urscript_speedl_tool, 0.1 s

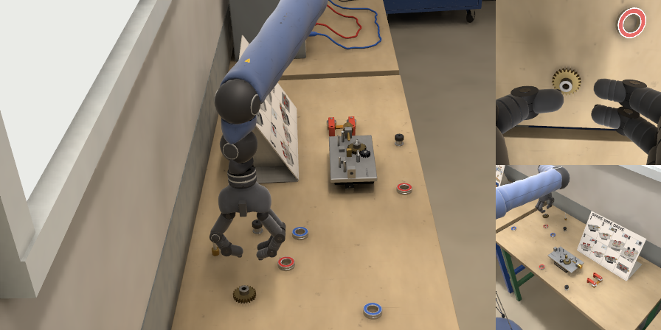R -81 1030 1301, 1 99 -12, 100 -2 -7, 29, tips 0 -27 159, 15 25 160, -15 25 160. Base. Camera 1124, -4 52 85, 100 8 0

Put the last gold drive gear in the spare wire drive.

speedl(in_tool([-0.070, -0.050, 0.062, -0.26, 0.34, 0.02]), a=5)
rq_move(206)
set_thumb([0.000, 0.000, 0.000])
set_index([0.000, 0.000, 0.000])
set_middle([0.000, 0.000, 0.000])
set_base([0.000, 0.000, 0.00])
